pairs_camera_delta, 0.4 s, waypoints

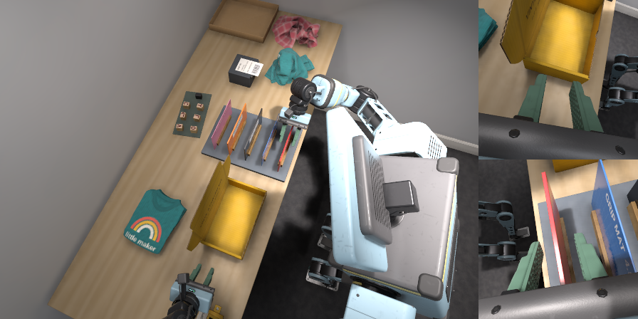R 190 -74 1114, -19 86 48, -93 -32 19, 40. L -105 339 863, 24 -31 92, 96 24 -17, 30. Base. Camera 1126, -5 -39 -92

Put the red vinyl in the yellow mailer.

R: position x=-2 y=+8 z=+4 rotation rx=+0.0 ry=+0.0 rz=+0.1 | L: position x=+0 y=+0 z=+0 rotation rx=+0.1 ry=+0.0 rz=+0.0
